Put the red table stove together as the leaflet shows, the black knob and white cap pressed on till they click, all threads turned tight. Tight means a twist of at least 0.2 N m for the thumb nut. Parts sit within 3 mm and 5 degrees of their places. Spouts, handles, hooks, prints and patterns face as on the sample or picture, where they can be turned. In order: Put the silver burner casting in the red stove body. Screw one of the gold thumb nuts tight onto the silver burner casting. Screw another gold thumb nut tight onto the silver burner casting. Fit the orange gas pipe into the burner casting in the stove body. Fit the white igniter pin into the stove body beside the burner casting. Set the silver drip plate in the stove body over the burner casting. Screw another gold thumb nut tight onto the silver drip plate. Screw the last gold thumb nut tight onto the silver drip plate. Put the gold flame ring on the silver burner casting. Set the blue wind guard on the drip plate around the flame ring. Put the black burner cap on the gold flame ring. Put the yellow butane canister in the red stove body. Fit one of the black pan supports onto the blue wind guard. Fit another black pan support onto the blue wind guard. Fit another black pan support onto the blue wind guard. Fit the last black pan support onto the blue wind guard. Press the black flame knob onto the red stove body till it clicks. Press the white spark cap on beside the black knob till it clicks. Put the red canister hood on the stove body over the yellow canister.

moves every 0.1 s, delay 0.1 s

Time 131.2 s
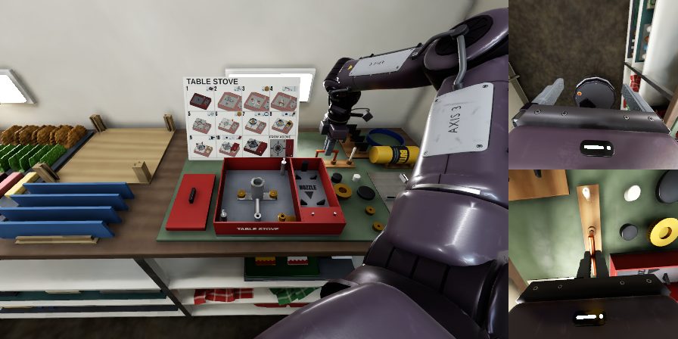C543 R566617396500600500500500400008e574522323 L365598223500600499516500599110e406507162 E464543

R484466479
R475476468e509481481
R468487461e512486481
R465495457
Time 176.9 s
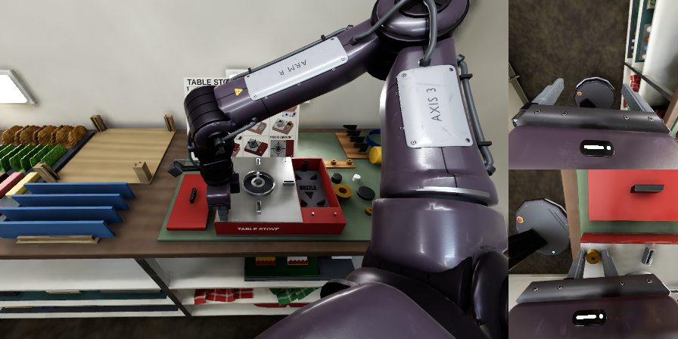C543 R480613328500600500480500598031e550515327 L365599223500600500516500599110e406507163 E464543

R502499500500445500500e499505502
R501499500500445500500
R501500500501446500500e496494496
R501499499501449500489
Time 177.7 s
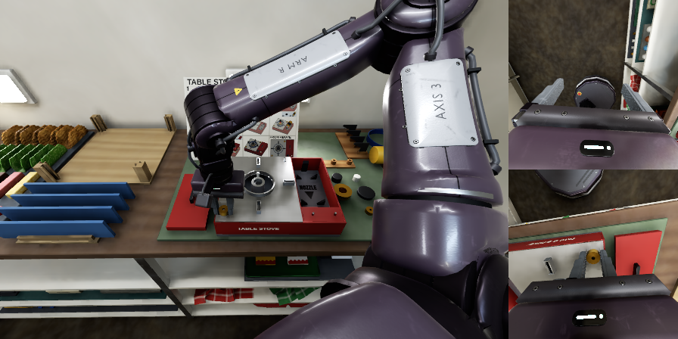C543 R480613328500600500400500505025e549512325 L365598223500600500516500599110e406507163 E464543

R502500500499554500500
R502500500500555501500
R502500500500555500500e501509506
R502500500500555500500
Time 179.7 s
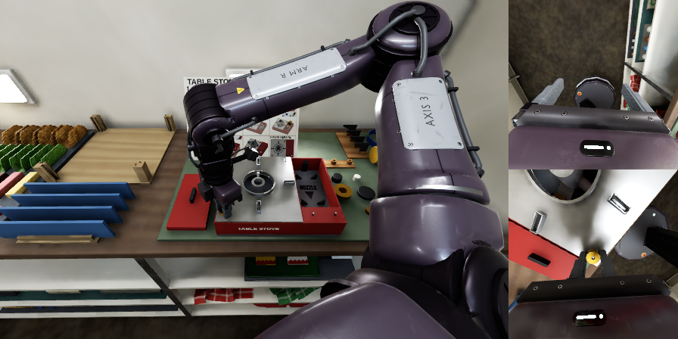C543 R480613328500600500554500416025e551519330 L365598223500600500516500599110e406507163 E464543

R502500500500555500500e498499500
R502499500500555500500
R502499500500554500500
R502499500500551500510
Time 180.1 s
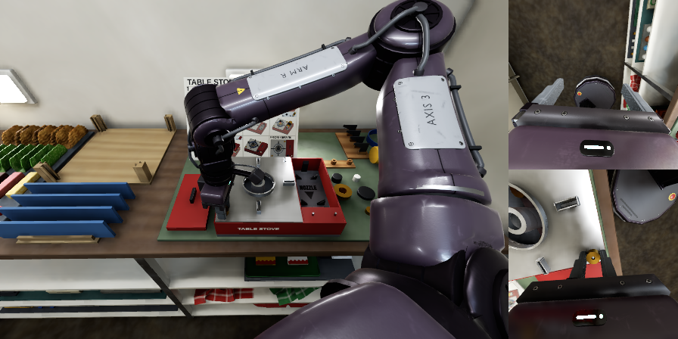C543 R480613328500600500473500404025e551519330 L365598223500600500516500599110e406507163 E464543

R502499500500531500506
hold
hold
hold
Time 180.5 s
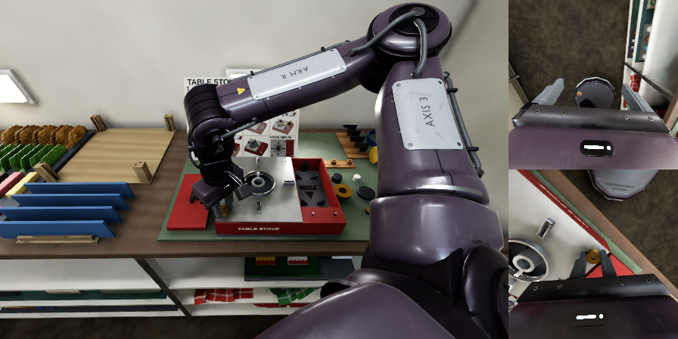C543 R480613328500600500431500427025e551521331 L365598223500600500516500599110e406507163 E464543

hold
hold
hold
hold
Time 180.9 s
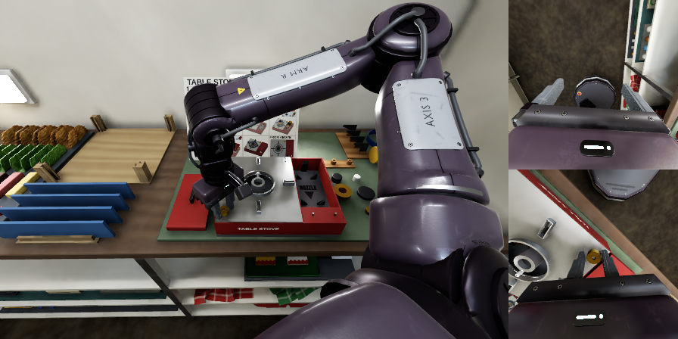C543 R480613328500600500432500427031e551521331 L365598223500600500516500599110e406507163 E464543

R500500499
hold
hold
hold
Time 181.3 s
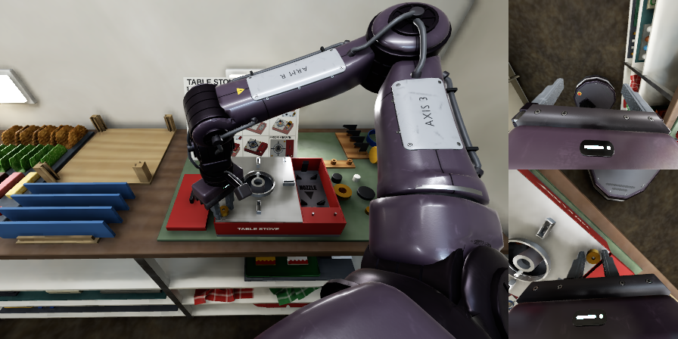C543 R480613328500600500432500427031e551521331 L365598223500600500516500599110e406507163 E464543

R502499500500477500500
R501499500500453500500
R501499499500446500500e498495498
R501500500500446500500
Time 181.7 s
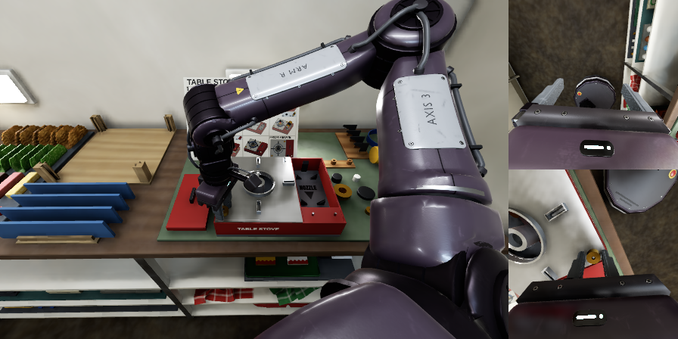C543 R480613328500600500471500404031e551519330 L365598223500600500516500599110e406507163 E464543

R501500500500445501500
R501499500500446501500
R501499499500446500500e496493496
R501500499501445500500
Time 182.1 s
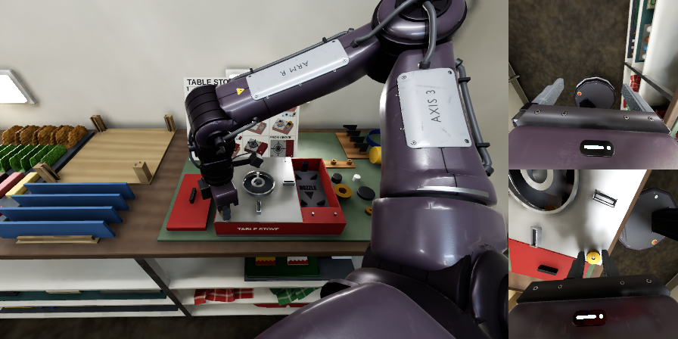C543 R480613328500600500551500414031e550516328 L365598223500600500516500599110e406507163 E464543

R501500500501445500500e499501501
R502499500500446500500
R502499500500446500500e499500500
R501499500500446500500e499504503
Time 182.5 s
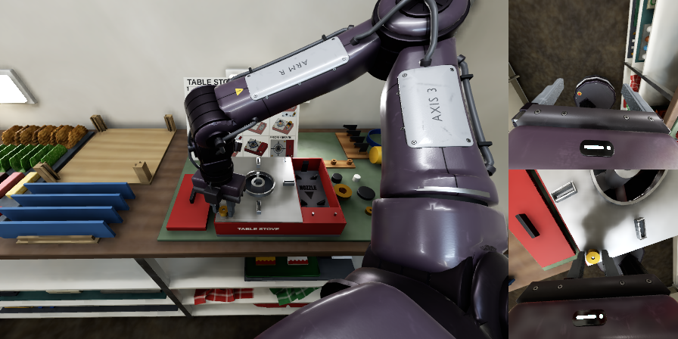C543 R480613328500600500598500479031e550514327 L365598223500600500516500599110e406507163 E464543

R501500500500445500500
R501500500500445500500e498498499
R501499499500446501500e500503502
R501500499500446501500
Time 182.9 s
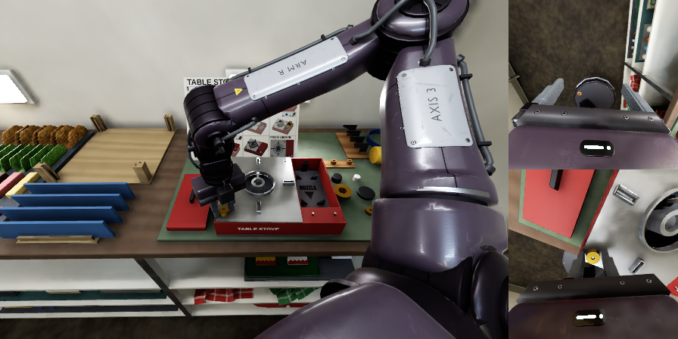C543 R480613328500600500581500559031e550514327 L365598223500600500516500599110e406507163 E464543

R502500500501445500500e498498499
R502499500501445500500e499504502
R501499500500446500500
R501500500500446500500e498498499
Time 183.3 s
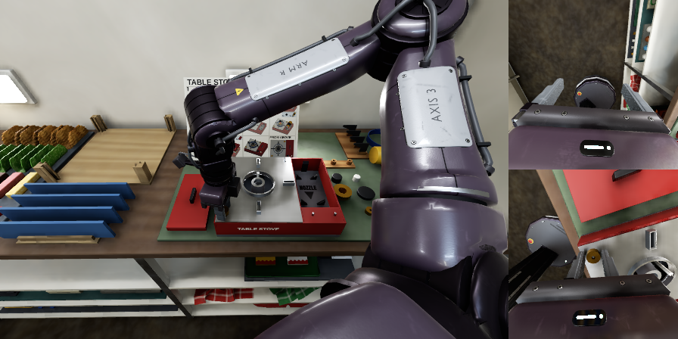C543 R480613328500600500511500599031e550515328 L365599223500600500516500599110e406507163 E464543

R501500500500445500500e500503502
R501500499500445500500
R502499500500446500500e498498499
R502499500500446500500e499503502
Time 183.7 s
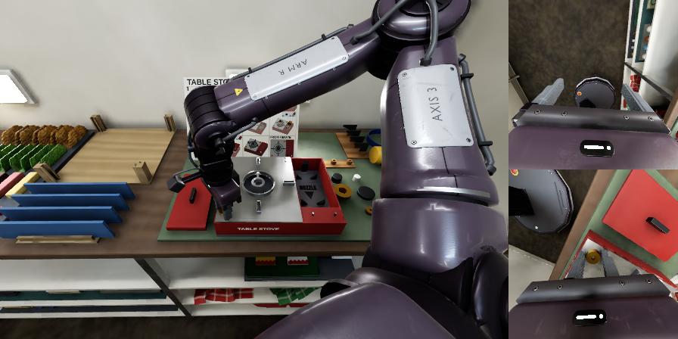C543 R480613328500600500434500575031e550514327 L365598223500600500516500599110e406507163 E464543

R501500500500446500500e499502501
R501500500500449500489
R501499499500467500500
R501499499500491500500
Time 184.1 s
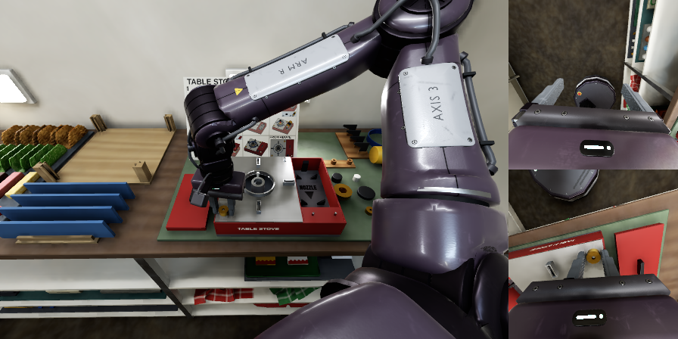C543 R480613328500600500400500508031e549513326 L365598223500600500516500599110e406507163 E464543

R502500500500521500500
R501500500500544501500e502510507
R502500500500553500500
R502500500500554500500
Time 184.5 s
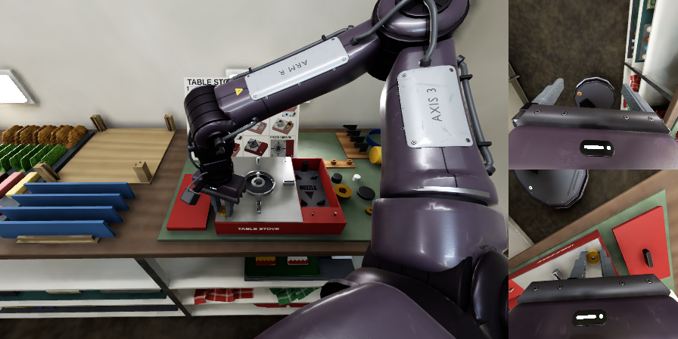C543 R480613328500600500407500537024e550515327 L365598223500600500516500599110e406507163 E464543

R501500500500555501500e502510506
R501500500500555501500
R501499500500555500500e501510505
R501499500500555500500
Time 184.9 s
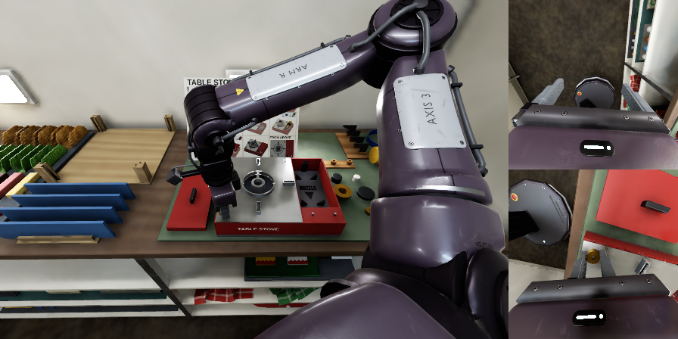C543 R480613328500600500475500597024e551518329 L365599223500600500516500599110e406507163 E464543

R501499500500555501500e499499499
R501499500500555501500
R501499500500555500500
R502499500500555500500e498499500
